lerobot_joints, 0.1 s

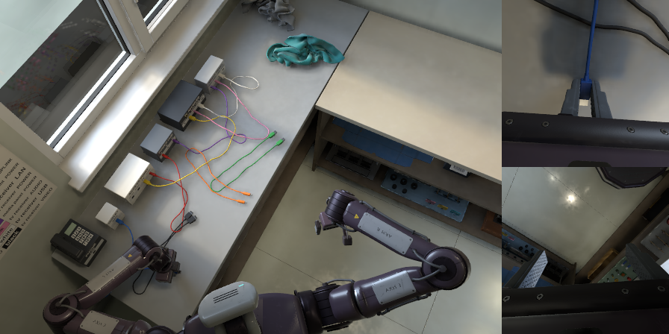R joints 3 120 4 135 -72 26 139, 329 -336 233, 0 0 -100, 0 100 0, 110. L joints 85 64 -109 119 -70 -14 35, 364 260 26, 0 0 -100, 95 -32 0, 14. Torso joints 707. Base. Camera -22 -85 1561, 43 -2 -90, -22 -97 -8
{"right_j1.pos": 3.2, "right_j2.pos": 120.5, "right_j3.pos": 3.6, "right_j4.pos": 135.0, "right_j5.pos": -71.9, "right_j6.pos": 25.9, "right_j7.pos": 139.3, "right_grip.pos": 100, "left_j1.pos": 84.5, "left_j2.pos": 64.1, "left_j3.pos": -108.6, "left_j4.pos": 119.4, "left_j5.pos": -70.4, "left_j6.pos": -13.7, "left_j7.pos": 34.8, "left_grip.pos": 13, "t1.pos": 706.6, "forward.pos": 0.0, "left.pos": 0.0, "turn_left.pos": 0.0}

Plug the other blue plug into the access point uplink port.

{"right_j1.pos": 3.2, "right_j2.pos": 120.5, "right_j3.pos": 3.7, "right_j4.pos": 135.0, "right_j5.pos": -71.9, "right_j6.pos": 25.9, "right_j7.pos": 139.3, "right_grip.pos": 100, "left_j1.pos": 88.1, "left_j2.pos": 66.1, "left_j3.pos": -105.2, "left_j4.pos": 121.0, "left_j5.pos": -75.8, "left_j6.pos": -9.6, "left_j7.pos": 41.3, "left_grip.pos": 0, "t1.pos": 706.6, "forward.pos": 0.0, "left.pos": 0.0, "turn_left.pos": 0.0}
